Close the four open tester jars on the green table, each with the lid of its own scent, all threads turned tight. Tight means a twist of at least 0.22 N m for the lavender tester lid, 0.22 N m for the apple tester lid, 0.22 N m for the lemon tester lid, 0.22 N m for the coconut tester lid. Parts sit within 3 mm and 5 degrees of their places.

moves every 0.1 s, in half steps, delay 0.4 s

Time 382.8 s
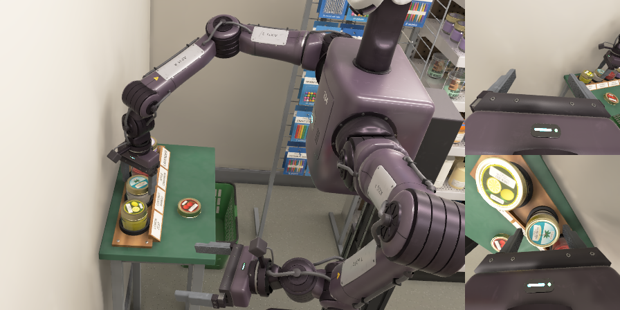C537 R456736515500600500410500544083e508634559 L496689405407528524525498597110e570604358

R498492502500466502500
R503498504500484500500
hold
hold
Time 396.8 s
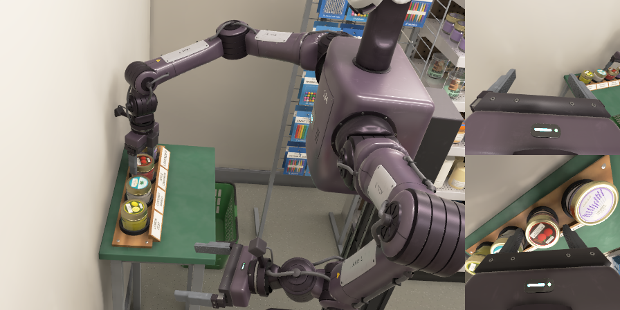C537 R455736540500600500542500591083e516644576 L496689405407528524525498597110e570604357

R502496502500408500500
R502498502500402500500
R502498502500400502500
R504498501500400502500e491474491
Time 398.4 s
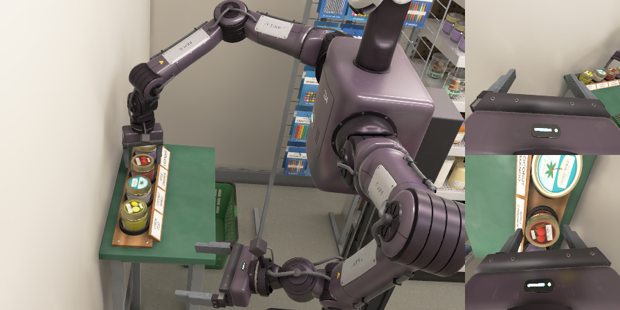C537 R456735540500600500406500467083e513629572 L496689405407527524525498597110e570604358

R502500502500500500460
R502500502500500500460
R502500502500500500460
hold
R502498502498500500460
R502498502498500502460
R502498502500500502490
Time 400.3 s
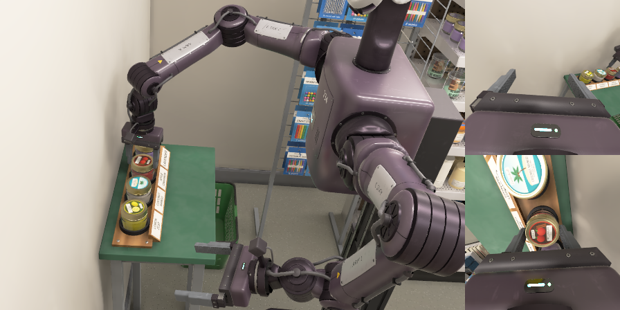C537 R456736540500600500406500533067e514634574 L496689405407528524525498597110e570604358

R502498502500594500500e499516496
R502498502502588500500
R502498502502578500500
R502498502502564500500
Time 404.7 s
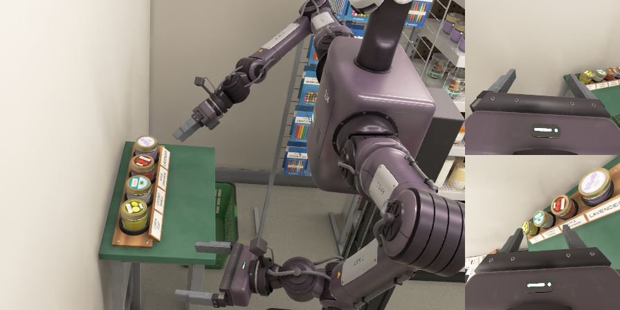C537 R480707538430560461512563577082e578634615 L496689406407528524525498597110e570604357

hold
hold
hold
hold
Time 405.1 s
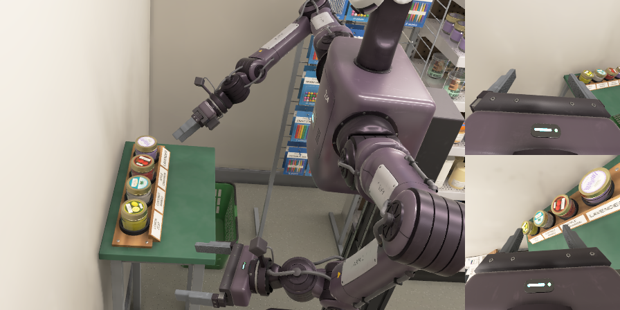C537 R480707538430560461512563577082e578634615 L496689406407527524525498597110e570604357

hold
hold
hold
hold
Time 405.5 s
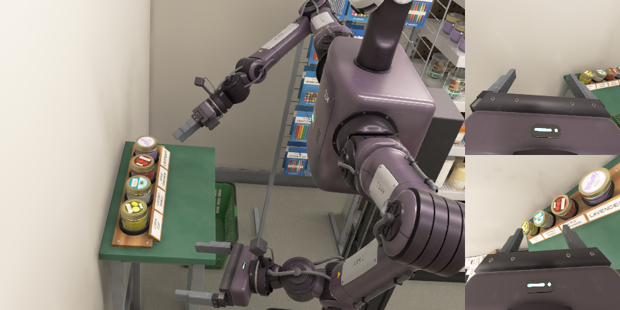C537 R480707538430560461512563577082e578634615 L496689406407528524525498597110e570604357

done
